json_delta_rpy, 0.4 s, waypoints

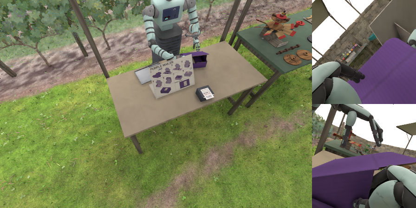R 552 -42 886, -26 51 -82, 38 84 39, 0, tips 13 34 104, 18 44 105, 3 44 105. L 540 82 970, 40 -7 -91, -90 14 -40, 81, tips 13 10 103, 18 -86 105, 3 -89 105. Base. Camera 1569 -716 1964, -50 17 -85, 37 93 -3

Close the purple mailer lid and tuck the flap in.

{"right": {"position": {"x": 0.3, "y": 0.3, "z": -0.9}, "rotation": {"roll": 0.1, "pitch": -0.4, "yaw": -0.2}, "thumb": {"thumb_x": 0.2, "thumb_y": 24.9, "thumb_z": -12.0}, "index": {"index_x": -2.0, "index_y": -12.9, "index_z": -6.0}, "middle": {"middle_x": 1.8, "middle_y": -20.5, "middle_z": -15.9}}, "left": {"position": {"x": 20.0, "y": -4.5, "z": -3.0}, "rotation": {"roll": 0.1, "pitch": 0.1, "yaw": -7.4}, "thumb": {"thumb_x": 0.2, "thumb_y": -0.1, "thumb_z": -0.2}, "index": {"index_x": 0.1, "index_y": -2.3, "index_z": -0.3}, "middle": {"middle_x": 0.0, "middle_y": -0.1, "middle_z": -0.2}}, "base": {"forward": 0.1, "left": 0.0, "turn_left": 0.0}}
